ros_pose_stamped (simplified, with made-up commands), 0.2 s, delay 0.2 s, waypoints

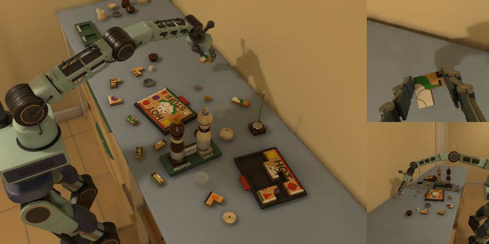R 832 246 90, 45 30 -84, 56 -83 0, 51. Base. Camera 98 -1018 1135, 30 63 -72, 90 -43 0
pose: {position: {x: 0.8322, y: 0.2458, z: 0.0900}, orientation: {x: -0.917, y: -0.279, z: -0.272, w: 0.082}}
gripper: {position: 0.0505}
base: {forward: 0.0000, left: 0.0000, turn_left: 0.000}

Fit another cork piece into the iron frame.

pose: {position: {x: 0.8318, y: 0.2457, z: 0.0901}, orientation: {x: -0.919, y: -0.274, z: -0.271, w: 0.086}}
gripper: {position: 0.0458}
base: {forward: -0.0005, left: -0.0674, turn_left: 0.000}
